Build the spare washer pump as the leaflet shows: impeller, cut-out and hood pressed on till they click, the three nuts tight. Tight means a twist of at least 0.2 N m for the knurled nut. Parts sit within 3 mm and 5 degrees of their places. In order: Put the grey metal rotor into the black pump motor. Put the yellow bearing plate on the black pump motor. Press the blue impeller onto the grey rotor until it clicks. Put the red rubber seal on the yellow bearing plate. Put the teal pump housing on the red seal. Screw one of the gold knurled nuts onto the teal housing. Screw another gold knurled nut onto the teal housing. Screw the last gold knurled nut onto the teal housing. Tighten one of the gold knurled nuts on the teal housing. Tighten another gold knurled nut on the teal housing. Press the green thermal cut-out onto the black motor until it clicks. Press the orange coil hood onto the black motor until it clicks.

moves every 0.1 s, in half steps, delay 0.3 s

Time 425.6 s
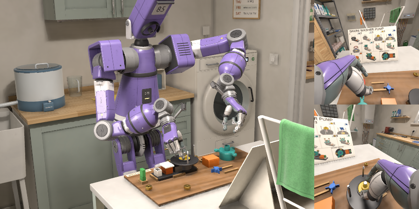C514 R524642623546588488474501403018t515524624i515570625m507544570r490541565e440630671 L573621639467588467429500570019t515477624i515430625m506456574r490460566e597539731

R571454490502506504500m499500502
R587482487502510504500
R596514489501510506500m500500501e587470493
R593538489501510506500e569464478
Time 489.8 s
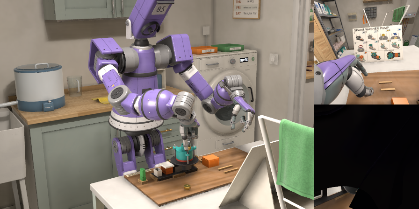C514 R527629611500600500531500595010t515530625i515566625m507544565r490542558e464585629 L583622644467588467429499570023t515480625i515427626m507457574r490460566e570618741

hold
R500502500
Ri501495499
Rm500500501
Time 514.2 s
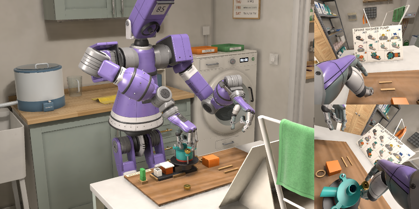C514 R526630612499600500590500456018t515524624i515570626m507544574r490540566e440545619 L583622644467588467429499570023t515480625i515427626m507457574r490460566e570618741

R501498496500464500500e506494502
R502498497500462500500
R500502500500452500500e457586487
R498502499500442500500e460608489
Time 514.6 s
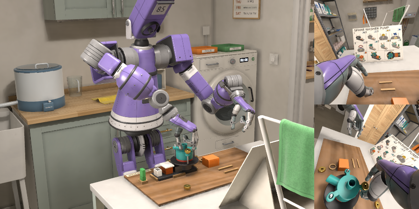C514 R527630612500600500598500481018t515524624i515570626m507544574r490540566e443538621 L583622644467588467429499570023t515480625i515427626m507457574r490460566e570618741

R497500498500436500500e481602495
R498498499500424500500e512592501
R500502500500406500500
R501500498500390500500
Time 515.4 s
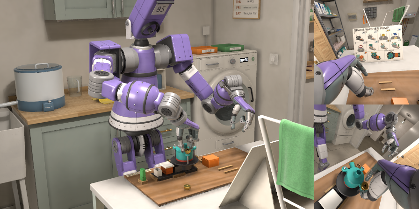C514 R526630611500600500566500575018t515524624i515570626m507544574r490540566e445567620 L583622644467588467429500570023t515480625i515427626m507457574r490460566e570618741

R503498500496390502500
R501502498496406502500
R501506498495430503500
R500508497495456503500e563504552
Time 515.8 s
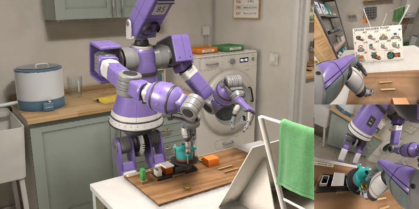C514 R527630612502600501501499600018t515524624i515570626m507544574r490540566e472569626 L583622644467588467429499570023t515480625i515427626m507457574r490460566e570618741

Re538502533
hold
hold
hold
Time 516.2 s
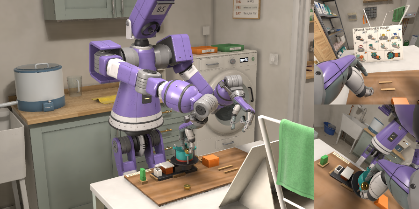C514 R527632612501600501451499587018t515524624i515570626m507544574r490540566e490569638 L583622644467588467429499570023t515480625i515427626m507457574r490460566e570618741

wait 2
Rt500504500i500494499
R500500500500502500500
Rt500504500i500495500
R500500500500504500500t500504500i500499500
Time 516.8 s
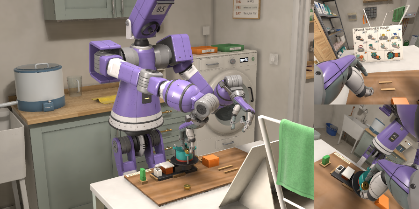C514 R527632611500600500450500586018t515524624i515570626m507544574r490540566e492569640 L583622644467588467429499570023t515480625i515427626m507457574r490460566e570618741

R501500498500504500500t500502500i500499500
R501502498500504500500t501506498i501494498m500500498r500500498
R500502500500504500500t501506498i501492498m500500497r500500497e500502500
R500502500500508500500t501507498i501491498e490500490
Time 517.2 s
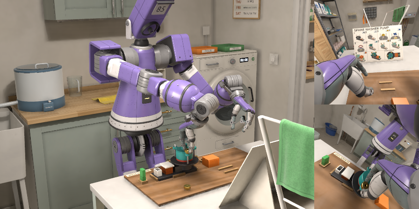C514 R527632611500600500451500587012t515528624i515566625m507544574r490540566e491569640 L583622644467588467429499570023t515480625i515427626m507457574r490460566e570618741

R500500500500528500500m500500497r500500497e460496463
R501500498500554500500t501508499m500500497r500500497
R498500499501586498500i501491498m500500497
R498500499501608498500t501509498i501490497m500500497r500500497e360498423
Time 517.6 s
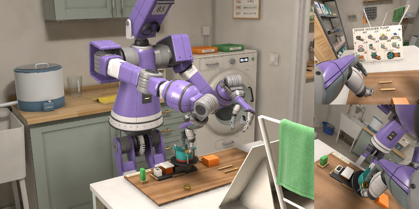C514 R527632611500600500453500588011t515529624i516565625m507544572r490540563e491570640 L583622644467588467429499570023t515480625i515427626m507457574r490460566e570618741

R498500499501616498500t501510498i501489497m500500497
R498500499501618498500m500500497r500501497e353494453
R498500499501616498500m500500497
R497500500501614498500t502509497m500500497
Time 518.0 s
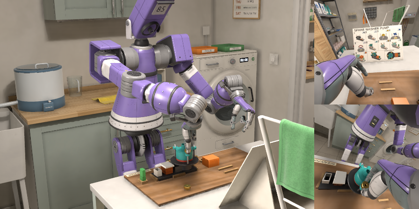C514 R527632611500600499495501600010t515529624i516565625m507544569r490540560e472569627 L583622644466588467429499570023t515480625i515427626m507457574r490460566e570618741

R498500499500608497500r500501499e399474492
R498500499500596497500
R500500500500586497500
R500502500500576497500t502509498i502488497m500501499r500501499e474448497
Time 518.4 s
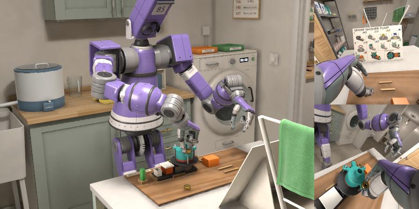C514 R527632611498600499576502565010t514530624i515565625m507544564r490541557e445568620 L583622644466588467429499570023t515480625i515427626m507457574r490460566e570618741

R499500502500568497500e487458497
R499502502501564498500e487492500
R499502502503568500500
R499500502500574500500
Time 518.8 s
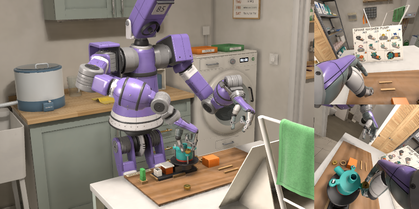C514 R527632611499600499600501508010t515530624i515565625m507544563r490542556e435559619 L583622644466588467429499570023t515480625i515427626m507457574r490460566e569618741

R499502502500582500500
R500502500500592500500
R500502500500608500500
R500500500499616502500e582532503
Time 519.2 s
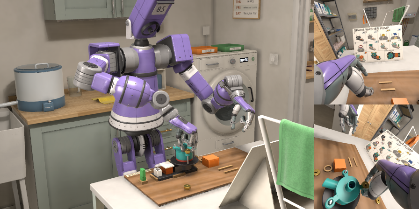C514 R527632612500600501595500468010t514530624i516565625m507545563r490543555e433559619 L583622644467588467429500570023t515480625i515427626m507457574r490460566e570618741

R502500501499618502500
R502502501499618502500e604528516
R500500500500616503500
R500502500500618503500t504510497i501490497e603512530
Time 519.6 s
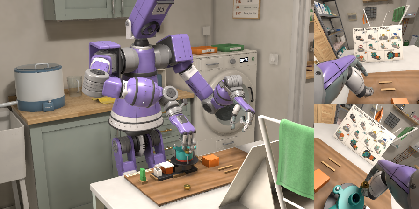C514 R527632612501600501546500411010t515530624i516565625m507545563r490543555e442566619 L583622644467588467429499570023t515480625i515427626m507457574r490460566e570618741

R500502503500616503500e600488531
R500500503500618503500e595478534
R499502502502618504500e588476537
R502500501502602501500e570484534
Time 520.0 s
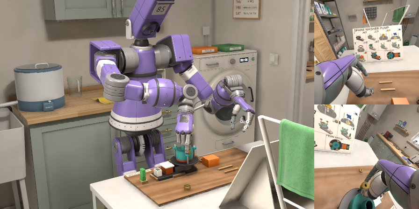C514 R527632611501600500466501406011t514529624i516564625m507545562r490543555e462571623 L583622644467588467429500570023t515480625i515427626m507457574r490460566e570618741

R502500501502582501500e552490528
R502500501502552501500
hold
hold
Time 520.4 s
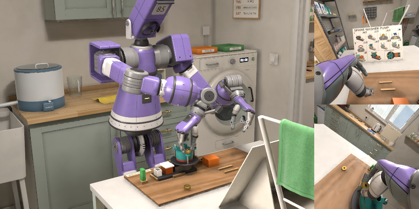C514 R527632611500600500413500451011t515529624i515564625m507545562r490543555e479566630 L583622644467588467429500570023t515480625i515427626m507457574r490460566e570618741

hold
hold
R500500503503502500500t502506499i501494499
Rt500501500i500499500
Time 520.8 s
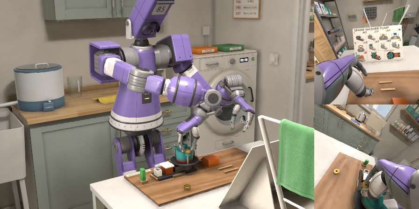C514 R527632611500600499402500479010t515529624i515565625m507545562r490543555e483566632 L583622644467588467429500570023t515480625i515427626m507457574r490460566e570618741

R500500500t500499500i500501500
Rt500498500i500501500
R500496500500498500500t500498500i500502500
R500488500t500497500i500502500
R500470497500496500500t500494500i500506500m500499503r500499503e497468495
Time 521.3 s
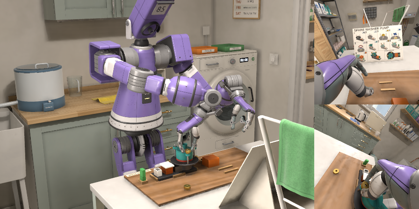C514 R527632611500600500402500480012t515529624i515566626m507545562r490543555e483566632 L583622644467588467429500570023t515480625i515427626m507457574r490460566e570618741

R499456494500490500500m500498507r500498506e496452492
R498458486500478500500m499498508r500497507e490454490
R498472480500466500500m499499507r500498506
R497486475500454500500m499500505r500500505
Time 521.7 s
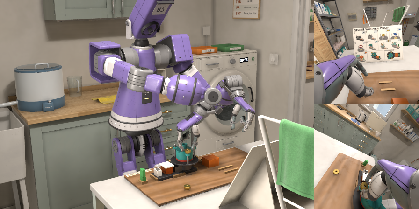C514 R527629611500600500402500479017t514525624i515569626m507545563r490543556e482564632 L583622644467588467429499570023t515480625i515427626m507457574r490460566e570618741

R496494469500446500500m500501503
R496500466500442500500
R497500465500440500500
R497500465500440500500m500500501e460478483
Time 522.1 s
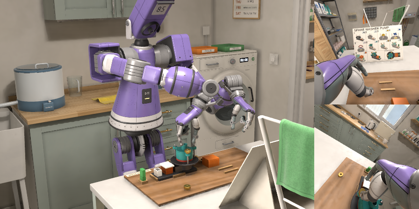C514 R527623607500600500410500457021t514521624i515573626m506543572r490540564e479556629 L583622644467588467429499570023t515480625i515427626m507457574r490460566e570618741

R496498466500442500500e457476484
R496500466500442500500e451486482
R496502466500442500500e446496481
R497500465498442499500
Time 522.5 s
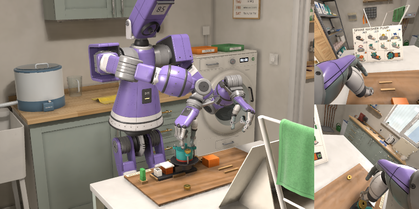C514 R526623601500600500431500428022t514521624i515573626m506544574r490541566e471553625 L583622644467588467429499570023t515480625i515427626m507457574r490460566e570618741

R496498463498442499500
R496502466500442500500
R496502466501442498500
R496516466501440498500e448502492
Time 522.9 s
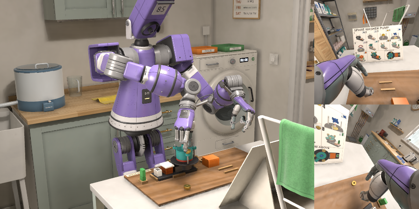C514 R526623593500600500471500404022t514521624i515573626m506543574r490541566e461550622 L583622644467588467429500570023t515480625i515427626m507457574r490460566e570618741

R496536466498444499500e457512494
R495562471498452499500e472530496
R497584478501462498500e485548496
R498592483501474498500e500552500
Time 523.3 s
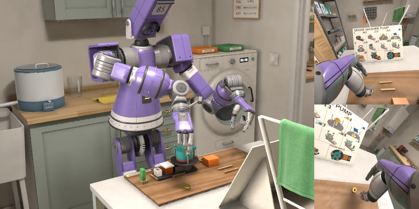C514 R525624586500600500512500401022t514521624i515573626m506543574r490541566e450550619 L583622644467588467429500570023t515480625i515427626m507457574r490460566e570618741

R499592492500486500500e510552503
R501568496e512540504
R500546500e510528503
R500522500
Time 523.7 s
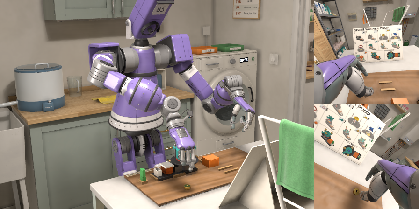C514 R524639581500600500540500408022t514521624i515573626m506543574r490541566e447558619 L583622644466588467429499570023t515480625i515427626m507457574r490460566e570618741

hold
hold
hold
hold
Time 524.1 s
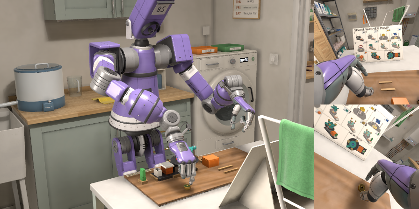C514 R524649581500600500542500409022t514521624i515573626m506543574r490541566e449564620 L583622644467588467429499570023t515480625i515427626m507457574r490460566e570618741

R500504500
R500508497
R500520497501502498500
R500528497
R500530500
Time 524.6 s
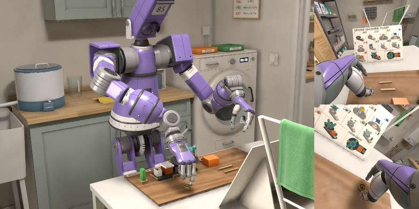C514 R524650581500600500542500409022t514521624i515573626m506543574r490541566e450564620 L583622644467588467429499570023t515480625i515427626m507457574r490460566e570618741

R501520498
hold
hold
hold
